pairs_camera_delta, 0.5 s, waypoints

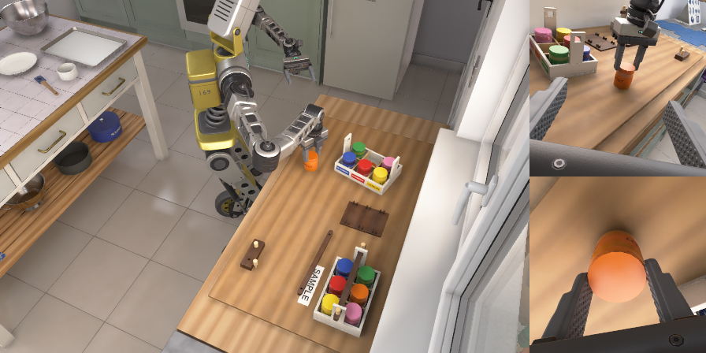R 183 -82 1755, 4 67 74, 82 -44 36, 50. L 155 -404 1884, 20 82 -53, -98 18 -10, 90. Base. Camera 1328, -4 -67 -74

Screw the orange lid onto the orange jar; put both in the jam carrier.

R: position x=-1 y=+2 z=+2 rotation rx=+2.4 ry=+40.7 rz=+44.5 grip=-10 | L: position x=+1 y=+0 z=+0 grip=+1 | base forward=+0 left=+0 turn_left=+0.0
